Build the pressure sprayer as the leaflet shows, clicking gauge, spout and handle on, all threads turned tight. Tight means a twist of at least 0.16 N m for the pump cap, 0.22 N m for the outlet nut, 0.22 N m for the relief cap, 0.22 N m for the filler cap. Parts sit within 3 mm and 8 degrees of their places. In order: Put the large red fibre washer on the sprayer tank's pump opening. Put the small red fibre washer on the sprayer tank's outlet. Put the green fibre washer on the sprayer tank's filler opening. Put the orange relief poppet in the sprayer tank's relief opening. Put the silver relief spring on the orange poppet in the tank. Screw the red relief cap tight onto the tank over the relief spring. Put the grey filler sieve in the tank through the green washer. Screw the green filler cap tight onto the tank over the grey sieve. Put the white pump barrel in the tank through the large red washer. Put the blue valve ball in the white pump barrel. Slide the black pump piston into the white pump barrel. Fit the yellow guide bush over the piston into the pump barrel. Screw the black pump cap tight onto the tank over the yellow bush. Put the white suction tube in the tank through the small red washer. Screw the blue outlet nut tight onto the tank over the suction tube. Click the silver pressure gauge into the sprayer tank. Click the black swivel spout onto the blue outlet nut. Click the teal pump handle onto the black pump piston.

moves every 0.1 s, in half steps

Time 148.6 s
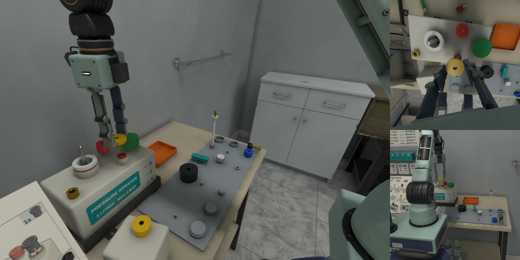C528 R449561348502600501516499599044e526469317

R409464463499492502500
R433486474501494503500
R459506485
R483508495499498502500
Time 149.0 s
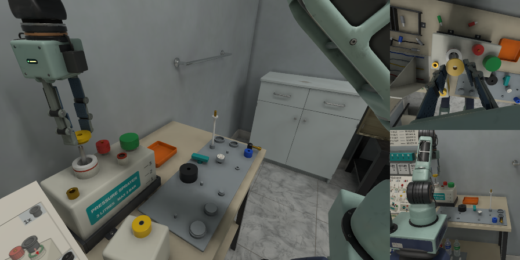C528 R432555341502600501511499599044e515478316

hold
R499500502
hold
hold
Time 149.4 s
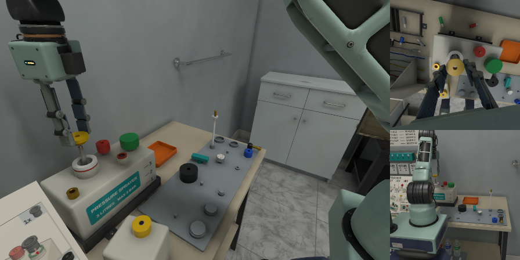C528 R430556341501600501510499599044e515479316

R500504500
R500506500
R500512500
R500518500
